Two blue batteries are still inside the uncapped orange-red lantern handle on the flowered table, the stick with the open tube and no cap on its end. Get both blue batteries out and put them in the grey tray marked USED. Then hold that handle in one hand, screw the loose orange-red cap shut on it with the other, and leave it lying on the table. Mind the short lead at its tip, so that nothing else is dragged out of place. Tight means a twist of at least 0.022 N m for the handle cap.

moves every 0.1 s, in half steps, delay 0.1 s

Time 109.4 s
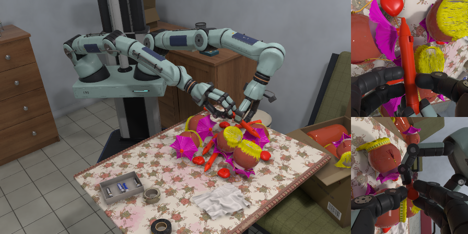C530 R541669545575541447522410461007t500486676i515515677m485516678e421616632 L550676537456589486455465418015t500520658i515482660m485483659e526615617

R502500499508506494500t500514494i500491496m500489496
R500500500509506492500t500512495i500492497m500490497
R499500498509506492500t500511495i500493497m500491497
R500500500508506494500t500510496
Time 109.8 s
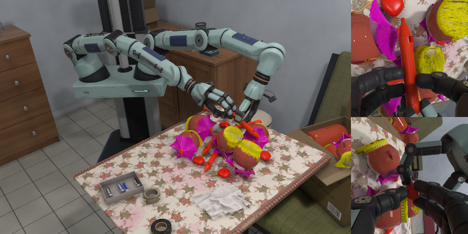C530 R541669545574540447517412456008t500486676i515516677m485517678e421616633 L550676537456589486455465418015t500520658i515482660m485483659e526615617

R500500500505504496500i500494498m500492497
R502500499503502497500
R500500497503502497500t500509496
R499500498503502497500
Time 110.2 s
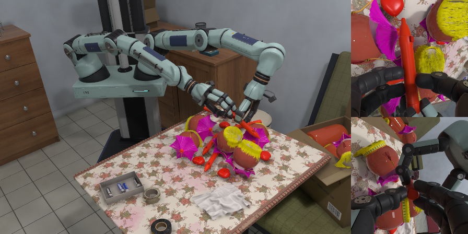C530 R541669545574540446513413453008t500486676i515516678m485517678e422616634 L550676537457589486455465418015t500520658i515482660m485483659e526615617

R500500500503502497500t500509497
R500500500498500501500 L500500500500500500500
hold
hold
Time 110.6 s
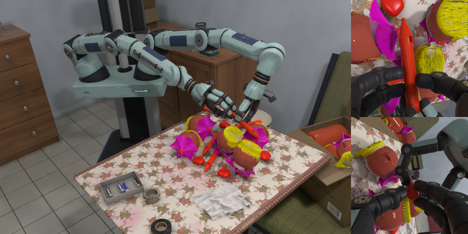C530 R541669545574540446513413453008t500486676i515516678m485517678e422615634 L550676537457589486455465418015t500520658i515483660m485483659e526616617

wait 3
Rt500505498i500497499m500496499
Rt500501500i500499500m500499500
Rt500499500i500501500m500501500
hold
Rt500499500i500501500m500501500
Rt500499500i500502500m500502500
Rt500495500i500506500m500505500
Rt500488500i500511500m500510500
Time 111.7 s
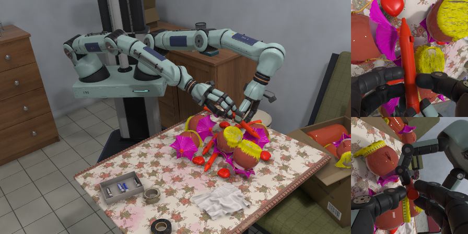C530 R541669545574540446513413453012t500483677i515517678m485519678e422615634 L550676537457589486455465418015t500520658i515482660m485483659e526616617

Ri500513500m500511500 L500498500
Rt500493500i500507500m500505500
Ri500501500m500501500
Ri500497500m500497500
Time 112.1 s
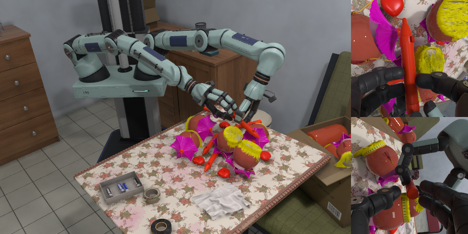C530 R541669545574540446513413453034t500473677i515529678m485528678e422616634 L551676537457589486455465418015t500520658i515483660m485483659e526616617

R497498503
R491494508
R483488514 Lt500489495i500511494m500509495
R471482521
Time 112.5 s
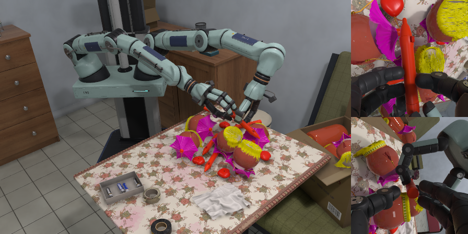C530 R540668546574540446513413453031t500472677i515526678m485526678e421611635 L550676537456589486455465418015t500520658i515483660m485483659e526616617

R458478527 L498498501499502498500
R443474529 L498498504500506497500
R431472529 L497498505502514493500
R421470527 L496502508503522487500
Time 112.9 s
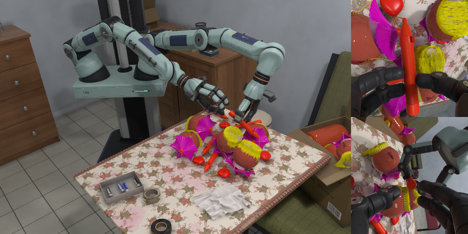C530 R530663551574540446513413453031t500472677i515526678m485526678e415593639 L550675537457590487452466419015t500520658i515483660m485483659e525616616

R415468526 L493500511503528485500
R411466524 L493496514502532483500
R414468525 L495500512502532483500
R418472524 L496500511500532482500
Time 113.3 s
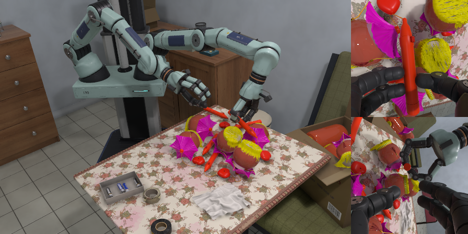C530 R512656557574540446512413453031t500472677i515526678m485526678e402577642 L549676540466594497433473431015t500520658i515483660m485483659e522611615

R430476519 L499498511500532482500
R449482514 L498496510499532480500
R472490507 L499500508499532480500
R490496503 L502498509497532481500
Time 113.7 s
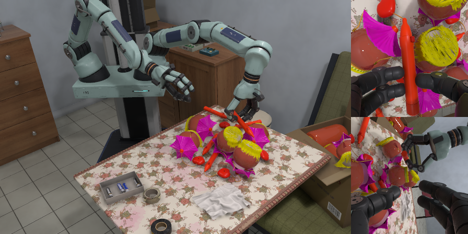C530 R499652561574540446513413453031t500472677i515526678m485526678e393569643 L549676542479598503415483449015t500520658i515483660m485483659e517601616

L506498508499532483500
R500500500 L515496506503532482500
L524494504507530481500
L533492502512530483500
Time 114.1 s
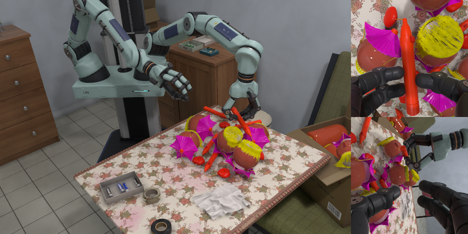C530 R498652561574540446513413453031t500472677i515526678m485526678e393569643 L552675544493599507404496471015t500520658i515483660m485483659e514597616

L537492501513530484500
L540492498513530481500
L537492498513530481500
L537492498513530481500
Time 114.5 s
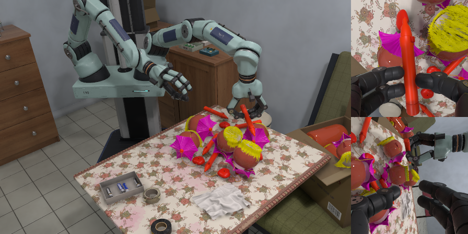C530 R498652561574540446513413453031t500472677i515526678m485526678e393569643 L561674544509598516401510493015t500520658i515483660m485483659e511605610

L539492497512530483500
L537490495510530481500
L537490495509530480500
L536492493507532481500
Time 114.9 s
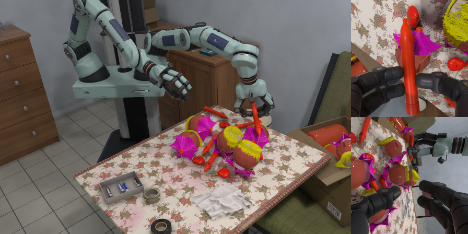C530 R498652561574540446513413453031t500472677i515526678m485526678e393569643 L569672543525595520404522517015t500520658i515483660m485483659e509608607

L540494492506530482500
L542500494503528485500
L546514496496524493500
L553530498490520503500
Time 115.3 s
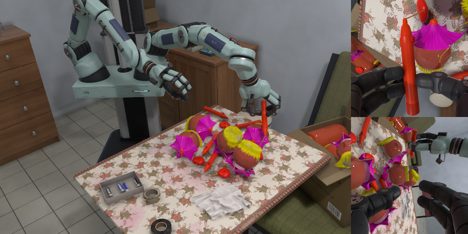C530 R498652561574540446513413453031t500472677i515526678m485526678e393569643 L578672542540590517413532538015t500520659i515483660m485483659e509604609

L561544499486516511500
L564554499483512517500
L562558500478508518500
L557560502477502519500
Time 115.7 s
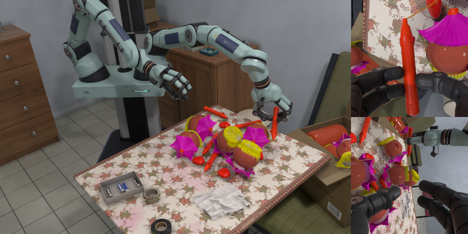C530 R498652561574540446513413453031t500472677i515526678m485526678e393569643 L591681541533594504415528544015t500520659i515483660m485483659e521611614

L549566503474496522500
L544572503471492521500
L538572505470488520500
L531564503473488517500
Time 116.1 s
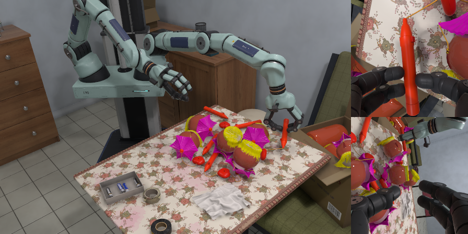C530 R498652561574540446513413453031t500472677i515526678m485526678e393569643 L600696542519597487410523537015t500520659i515483660m485483659e532621620

L524554501479492512500
L514540498487496506500
L507524499493498504500
L503512500
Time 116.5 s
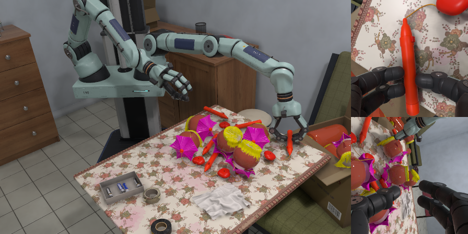C530 R498652561574540446513413453031t500472677i515526678m485526678e393569643 L604706542513596476406520529015t500520659i515483660m485483659e536626623

L502506499
L499502498
hold
hold
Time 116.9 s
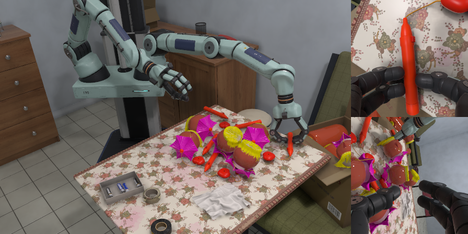C530 R498652561574540446513413453031t500472677i515526678m485526678e393569643 L604707542513596475406520529015t500520659i515483659m485483659e536627624

hold
hold
Lt500491496i500509495m500507496
L500500500t500497499i500504499m500503499
Lt500501500i500500501m500499500
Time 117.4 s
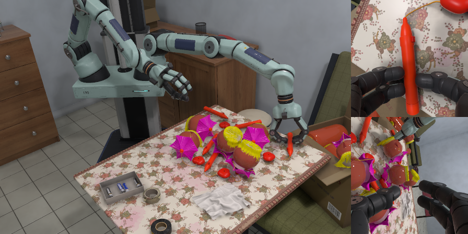C530 R498652561574540446513413453031t500472677i515526678m485526678e393569643 L605708542512596475406520529015t500521659i515483659m485483659e536627624

Li500499500
Li500499500
Lt500501499i500498499m500499499
Lt500503500i500497500m500498500
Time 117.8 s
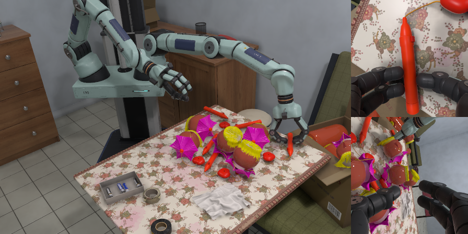C530 R498652561574540446513413453031t500472677i515526678m485526678e393569643 L604708542513596475406520529018t500522659i515482659m485481660e536627623

Lt500506500i500493500m500493500
hold
Lt500504500m500496500
Lt500503500
